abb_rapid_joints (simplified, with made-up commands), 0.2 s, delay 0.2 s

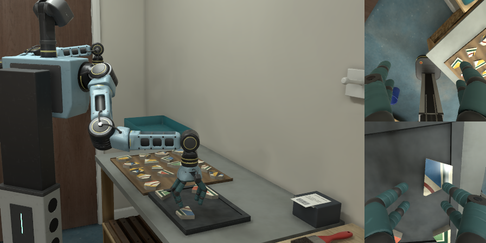R joints -49 17 79 89 -129 91 -20, -42 -637 56, 0 0 -100, -63 78 0, 55, tips 19 -36 131, 19 36 131, -19 37 131, -19 -37 131. L joints 100 19 -87 78 -82 97 -30, 511 54 328, 0 0 -100, 0 -100 0, 112, tips 19 66 131, 19 -66 131, -19 -66 131, -19 66 131. Torso joints 831. Base. Camera -1296 -1050 636, 92 32 -22, 34 -94 2
T_ROB_R: MoveAbsJ [-49.3,16.6,78.7,88.5,-128.7,91.0,-20.2], v10, fine, tool0;
T_ROB_R: g_MoveTo 55.4;
T_ROB_R: Set_thumb [19.0,-35.7,130.8];
T_ROB_R: Set_index [18.6,35.9,130.7];
T_ROB_R: Set_middle [-18.6,36.5,131.1];
T_ROB_R: Set_ring [-18.6,-36.8,131.0];
T_ROB_L: MoveAbsJ [99.6,19.4,-87.5,78.3,-82.2,97.5,-30.4], v10, fine, tool0;
T_ROB_L: g_MoveTo 111.7;
T_ROB_L: Set_thumb [18.6,66.1,131.0];
T_ROB_L: Set_index [18.6,-66.1,131.0];
T_ROB_L: Set_middle [-18.6,-66.1,131.0];
T_ROB_L: Set_ring [-18.6,66.1,131.0];
Set_torso [830.9];
Set_base [0.0,0.0,0.0];

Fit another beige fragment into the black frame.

T_ROB_R: MoveAbsJ [-39.4,26.4,65.5,92.9,-133.8,95.0,-7.0], v400, fine, tool0;
T_ROB_R: g_MoveTo 56.4;
T_ROB_R: Set_thumb [19.0,-35.2,130.9];
T_ROB_R: Set_index [18.6,35.8,130.7];
T_ROB_R: Set_middle [-18.6,35.6,131.1];
T_ROB_R: Set_ring [-18.6,-37.4,131.0];
T_ROB_L: MoveAbsJ [99.6,19.5,-87.5,78.4,-82.2,97.5,-30.4], v10, fine, tool0;
Set_base [0.1,-0.1,0.0];
